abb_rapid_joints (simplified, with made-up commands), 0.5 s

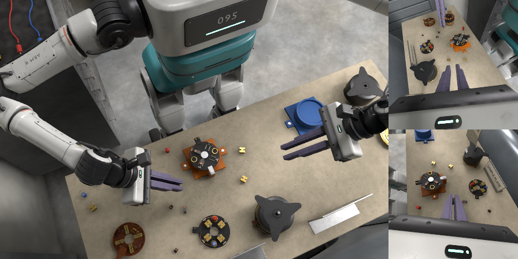R joints 2 78 -10 124 -80 58 -40, 391 -232 939, 24 60 -77, 93 -37 0, 7. L joints 85 45 -84 97 -60 70 -59, 438 62 1002, -17 -62 -77, -96 27 0, 17. Torso joints 382. Base. Camera 572 -274 1788, -34 16 -93, 40 92 1
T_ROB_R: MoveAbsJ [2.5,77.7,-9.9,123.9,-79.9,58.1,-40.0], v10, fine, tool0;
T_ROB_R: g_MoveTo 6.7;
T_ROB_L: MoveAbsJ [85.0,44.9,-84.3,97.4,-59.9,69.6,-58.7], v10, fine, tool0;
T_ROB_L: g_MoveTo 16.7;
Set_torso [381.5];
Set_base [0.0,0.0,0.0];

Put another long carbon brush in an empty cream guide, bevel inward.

T_ROB_R: MoveAbsJ [20.9,64.8,-20.6,119.8,-78.2,78.0,-51.7], v150, fine, tool0;
T_ROB_R: g_MoveTo 0.0;
Set_base [-0.2,0.0,0.0];
